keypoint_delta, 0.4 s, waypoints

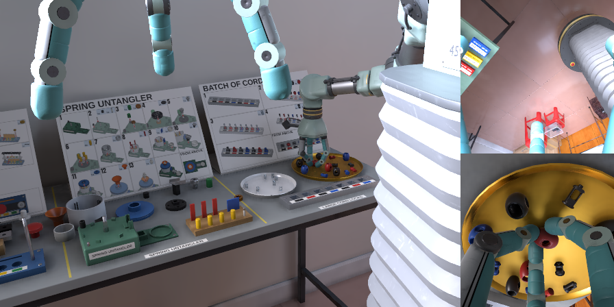R 236 532 1336, 0 100 0, 88 0 48, 13, tips 0 -6 145, 17 8 147, -17 8 147. L -49 56 317, 0 100 0, -15 0 99, 142, tips 0 82 147, 71 -41 147, -71 -41 147. Base. Camera 553, -2 34 94, 100 5 0

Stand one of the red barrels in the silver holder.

R502443491508500512482500502t500501500i494498498m505498498 L500500500500500500500500500 B500500500
